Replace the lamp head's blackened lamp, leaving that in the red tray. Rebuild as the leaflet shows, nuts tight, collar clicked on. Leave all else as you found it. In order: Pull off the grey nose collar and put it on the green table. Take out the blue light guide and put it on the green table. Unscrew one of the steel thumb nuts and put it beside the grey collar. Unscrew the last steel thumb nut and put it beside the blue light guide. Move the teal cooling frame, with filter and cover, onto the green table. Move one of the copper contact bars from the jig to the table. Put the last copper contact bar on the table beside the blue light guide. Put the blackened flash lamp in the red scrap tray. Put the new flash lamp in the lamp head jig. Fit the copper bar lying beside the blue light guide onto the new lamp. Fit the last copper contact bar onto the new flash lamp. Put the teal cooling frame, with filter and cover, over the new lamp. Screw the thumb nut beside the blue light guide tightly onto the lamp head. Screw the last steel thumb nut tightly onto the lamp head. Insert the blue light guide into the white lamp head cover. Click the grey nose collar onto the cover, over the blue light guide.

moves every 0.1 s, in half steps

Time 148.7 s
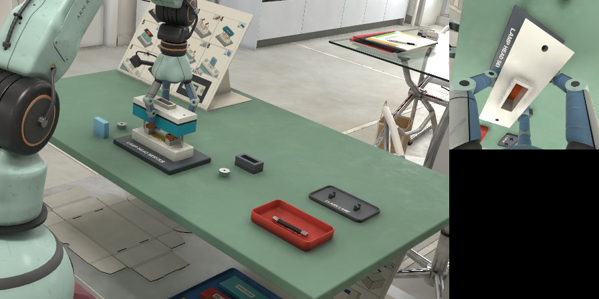C523 R485637611500600500571500570066t500451647i531519645m469519646e459525544

R499508498
R499518498
R500522500
R500522500
R499522498
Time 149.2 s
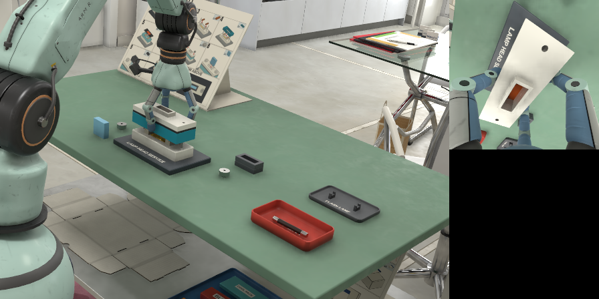C523 R485643611500600500571500570066t500451647i531519645m469519646e460527546

R499522498
R500520500
R500518500
hold
hold
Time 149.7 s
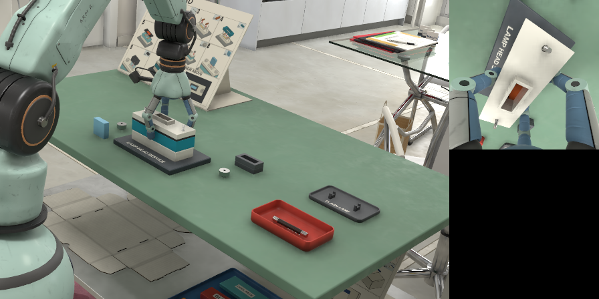C523 R485647611500600500571500570066t500451647i531519645m469519646e461529548

hold
R499502498t500516498i496494499m505494499
Rt500505500i499497500m501496500
Rt500499500i501500500m499500500
R500502500t500496500i503501500m497501500
Rt500495500i505501500m495502500
